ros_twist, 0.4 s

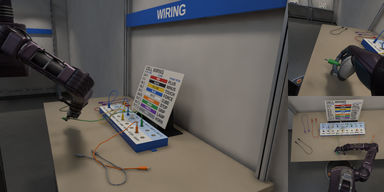R 274 39 57, -46 21 -86, 42 91 0, 2, tips 15 29 90, 15 50 91, 6 38 52, -8 36 47, -18 35 43. Base. Camera 169 -1108 481, 43 87 -25, 90 -44 3

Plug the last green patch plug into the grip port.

twist: {linear: {x: 0.043, y: -0.099, z: 0.201}, angular: {x: 0.04, y: -0.14, z: 0.06}}
gripper: {position: 0.000}
thumb: {thumb_x: 0.002, thumb_y: 0.010, thumb_z: -0.006}
index: {index_x: 0.004, index_y: -0.008, index_z: -0.006}
middle: {middle_x: 0.000, middle_y: 0.000, middle_z: 0.000}
ring: {ring_x: 0.000, ring_y: 0.000, ring_z: 0.000}
little: {little_x: 0.000, little_y: 0.000, little_z: 0.000}
cmd_vel: {linear: {x: 0.000, y: 0.000}, angular: {z: 0.000}}
